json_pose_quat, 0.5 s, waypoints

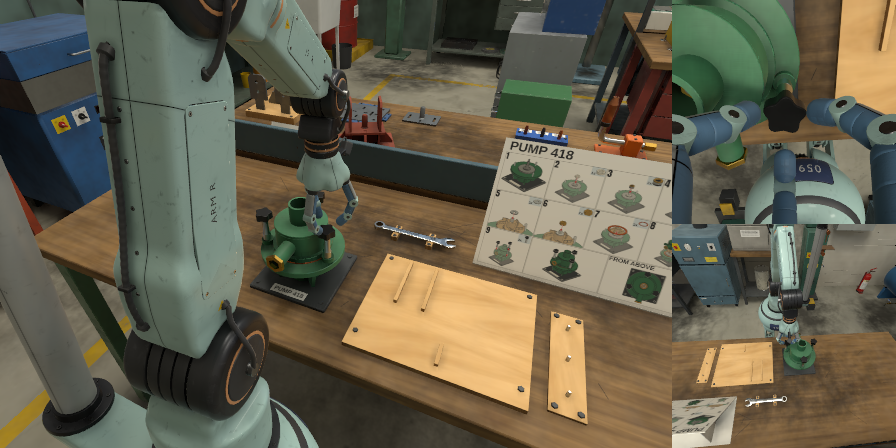R 345 31 187, 0 0 -100, -55 -84 0, 40, tips 0 -28 146, 25 13 146, -24 15 146. Base. Camera -199 -261 653, 71 35 -61, 43 -90 -2
{"arm": {"position": [0.345, 0.031, 0.187], "rotation": [0.001, -0.958, 0.287, -0.002], "gripper": 0.040, "thumb": [0.000, -0.028, 0.146], "index": [0.025, 0.013, 0.146], "middle": [-0.024, 0.015, 0.146]}, "base": [0.000, 0.000, 0.000]}

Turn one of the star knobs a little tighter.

{"arm": {"position": [0.344, 0.067, 0.226], "rotation": [0.002, -0.985, -0.173, -0.003], "gripper": 0.043, "thumb": [0.000, -0.029, 0.146], "index": [0.026, 0.015, 0.146], "middle": [-0.025, 0.015, 0.147]}}
